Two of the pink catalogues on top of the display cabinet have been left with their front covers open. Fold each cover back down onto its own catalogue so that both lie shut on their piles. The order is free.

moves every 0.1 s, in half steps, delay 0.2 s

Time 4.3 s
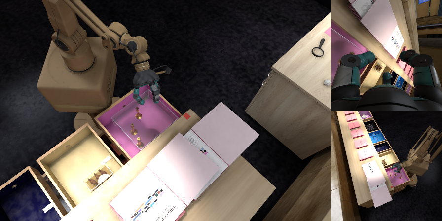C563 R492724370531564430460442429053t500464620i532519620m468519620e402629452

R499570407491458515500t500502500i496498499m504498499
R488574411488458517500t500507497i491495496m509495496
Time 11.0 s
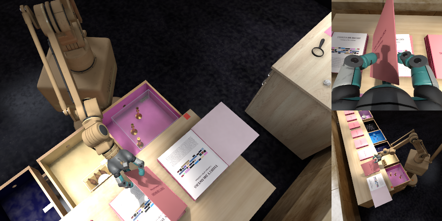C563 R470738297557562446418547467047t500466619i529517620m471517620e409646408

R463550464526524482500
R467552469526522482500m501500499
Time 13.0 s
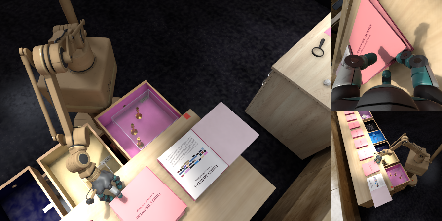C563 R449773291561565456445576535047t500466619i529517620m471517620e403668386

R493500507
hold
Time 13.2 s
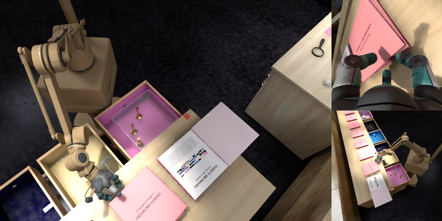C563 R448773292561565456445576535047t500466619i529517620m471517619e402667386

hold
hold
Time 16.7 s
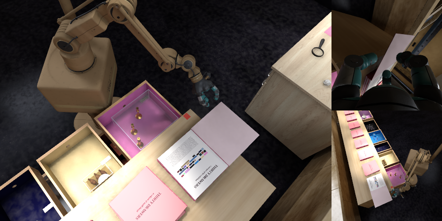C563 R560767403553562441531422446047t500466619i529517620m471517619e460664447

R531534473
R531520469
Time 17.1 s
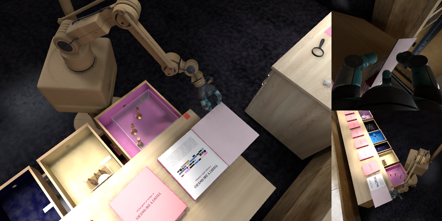C563 R566773398553562441531422446047t500466619i529517620m471517619e465670444

R525500470502500498500
R523496472502502496500
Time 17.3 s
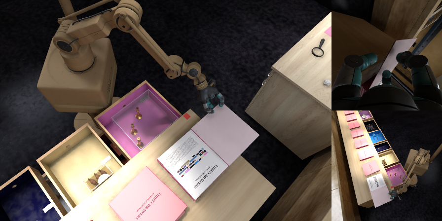C563 R569773394553562441531422446047t500466619i529517620m471517619e466673443

R514488479507508493500
R507478487511514487500
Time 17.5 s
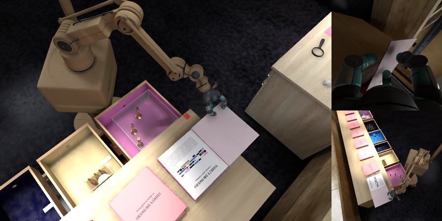C563 R571773391553562442529422444047t500466619i529517620m471517619e466674441

R499460492514518481500
R497446494516522477500
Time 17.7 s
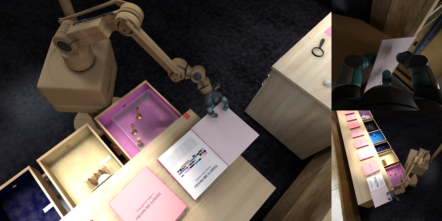C563 R572771390553562442524423440047t500466619i529517620m471517619e466673441

R493440493518522476500
R491440493520522476500
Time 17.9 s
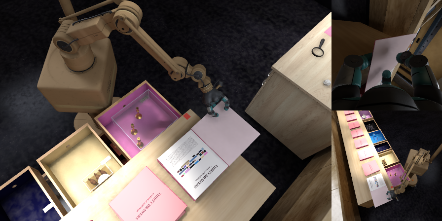C563 R572766389553561441513426435047t500466619i529517620m471517619e464670441

R487442489520522476500
R483444484521522474500
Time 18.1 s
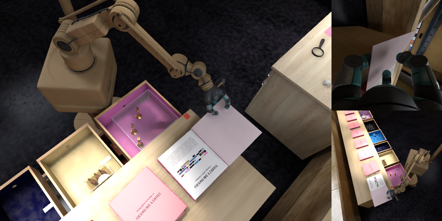C563 R571760389554561441501430429047t500466619i529517620m471517619e461666441

R476446480521522474500t500501500
R472448475521522474500
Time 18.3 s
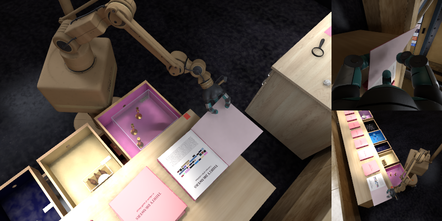C563 R569754387554560441489436424047t500466619i529517620m471517619e458662441

R468450473520522476500
R469454471520520476500
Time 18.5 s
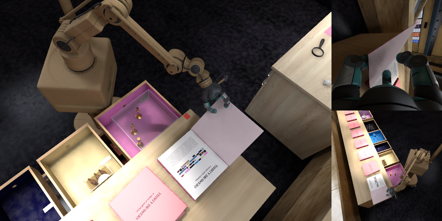C563 R566749385555559442477443421047t500467620i529517620m471517619e454658440

R467456469520520476500
R463458464522520476500
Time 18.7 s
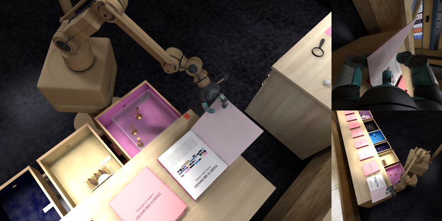C563 R562743381556559442464454419046t500467620i529517620m471517619e450654440

R459460462523520474500
R455464462523520474500
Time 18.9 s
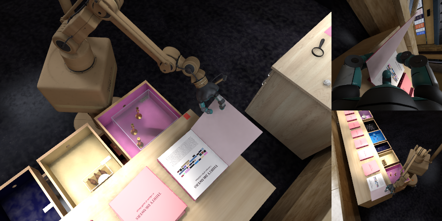C563 R560739378557559443457462418046t500467620i529517620m471517619e446651439

R455470462522520476500
R456476460522522476500
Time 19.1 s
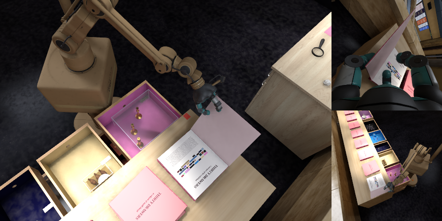C563 R555736374558558443448473419046t500467620i529517620m471517619e442648438

R456484458522522476500
R456492458522520478500
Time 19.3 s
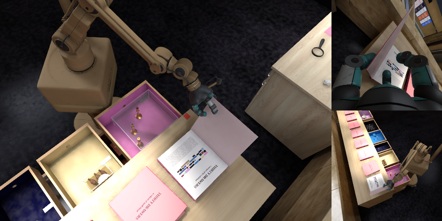C563 R549733369559557443438487422046t500467620i529517620m471517619e439646437

R454494458522520478500
R454494460522522478500
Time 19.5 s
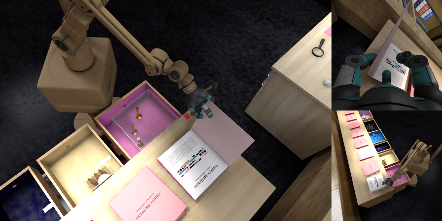C563 R546732366560557444434496425046t500467620i529517620m471517619e436644436

R456496460524522478500
R456498460524524480500
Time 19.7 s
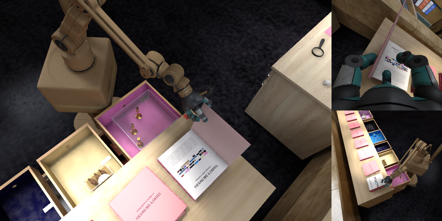C563 R541732362560557444428507431046t500467620i529517620m471517619e433643435

R454500458522524480500
R456504460522526482500
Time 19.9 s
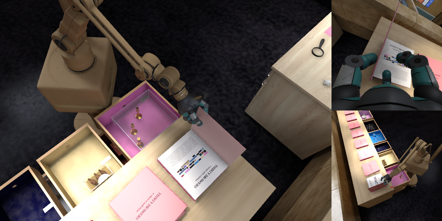C563 R535731356559558444423522440046t500467620i529517620m471517619e431642433

R456510460522528484500
R458518460522528484500
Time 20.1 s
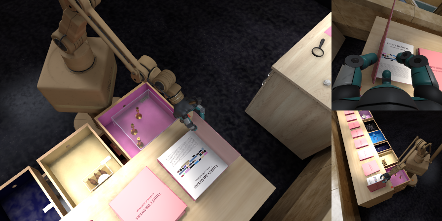C563 R531732352558558443419531450046t500467620i529517620m471517619e429642432

R459526462524528484500
R459532462523526486500
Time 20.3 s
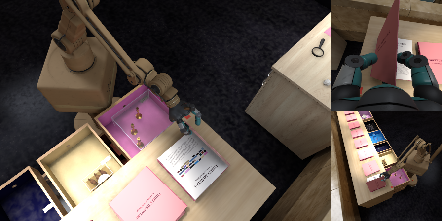C563 R526734348556559442417540461046t500467620i529517620m471517619e429642431

R459536464524526484500
R459542464524524482500
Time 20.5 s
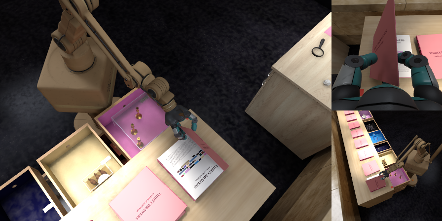C563 R522738344554561442416547472046t500467620i529517620m471517619e429643428

R461548466526522480500
R465552471526522480500
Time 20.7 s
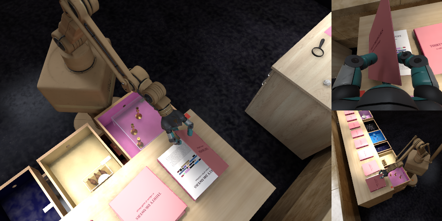C563 R519741341553562442417553481046t500467620i529517620m471517619e429644425

R468552475526522480500
R474552481526520480500m500500501
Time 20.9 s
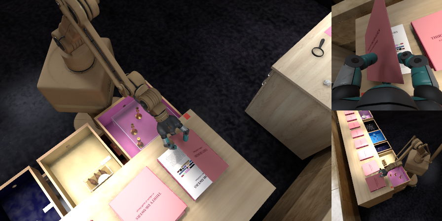C563 R515747338553563444421560493046t500467620i529517620m471517619e430647422

R477548488526520480500
R479544492526520480500
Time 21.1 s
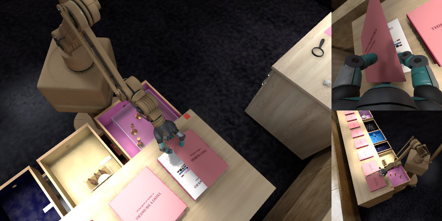C563 R512752336554565446425566504046t500467620i529517620m471517619e430649418

R482546494526520478500
R482548496524520478500
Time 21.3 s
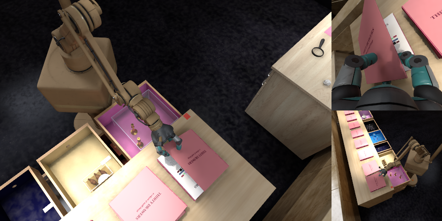C563 R510758335555565449433572519046t500467620i529517620m471517620e431651415

R484548499524518480500
R486544501522516484500
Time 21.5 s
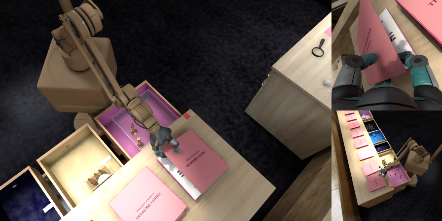C563 R508763335557565450440575529046t500467620i529517620m471517620e432654412

R483536506513510491500m501500499
R483528514506504497500
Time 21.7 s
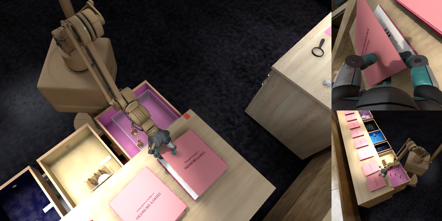C563 R507767335558565451445575536046t500467620i529517620m471517620e433657409

R484518517
R487512515
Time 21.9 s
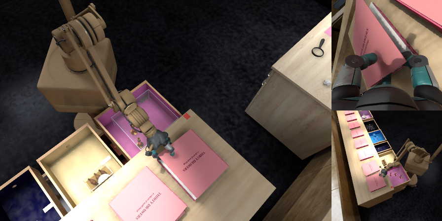C563 R505770336558566452447575539046t500467620i529517620m471517620e434658408

R489510513
R491510511
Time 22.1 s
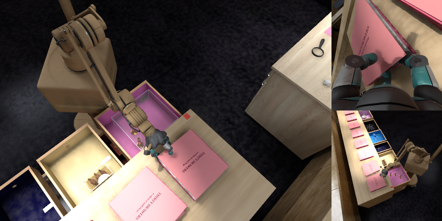C563 R504771338558566452447575539046t500467620i529517619m471517619e434659408

R491510511
R491506511
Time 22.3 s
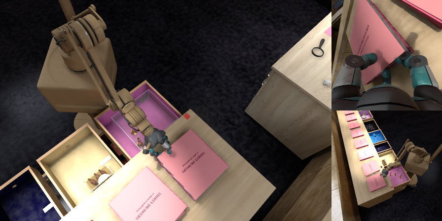C563 R503773339558566452447575539045t500467620i528516619m472516619e434659408

R489502513
R489500511
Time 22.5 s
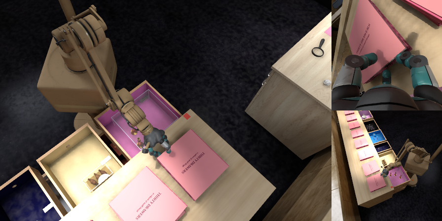C563 R502773340558566452447575539046t500467620i529517620m472516619e434659408

R493498507
hold
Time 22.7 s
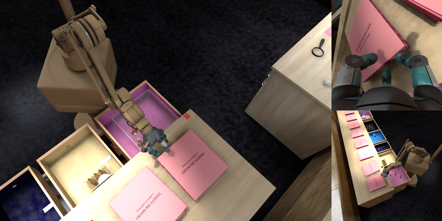C563 R501773341558566452447575539046t500467620i529517620m472516619e434659408

hold
hold
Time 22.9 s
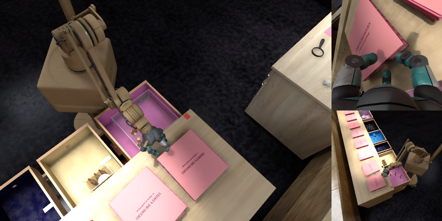C563 R500773342558566452447575539046t500467620i529517620m472516619e434659408

R485480513t500496500i503502500m497502500
R470458523t500493500i506503500m494504500
R461432531t500490500i508505500m491505500
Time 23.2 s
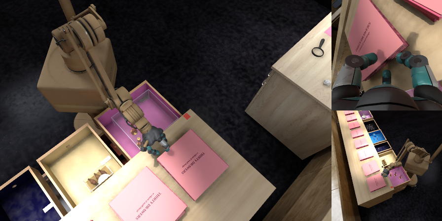C563 R500773342558566452447575539046t500467620i529517620m471516619e433657409

R463416531t500489500i510506500m490506500
R467406527t500488500i511506500m489506500
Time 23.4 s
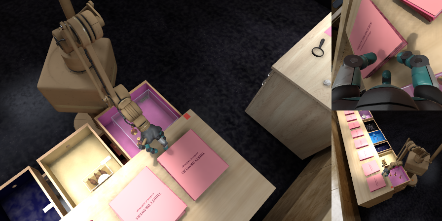C563 R497768345558566452447575539053t500463620i532519620m468518619e428651413

R470402523t500488500i511506500m489507500
R474402522t500488500i511506500m489507500
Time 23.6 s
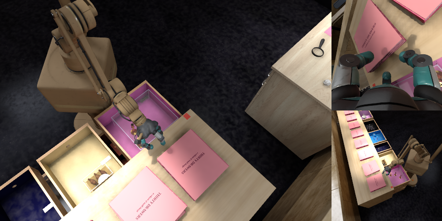C563 R492756348558566452447575539070t500454620i539523620m461522619e422644420

R476406518t500488500i511506500m489507500
R483422512t500488500i511506500m489507500
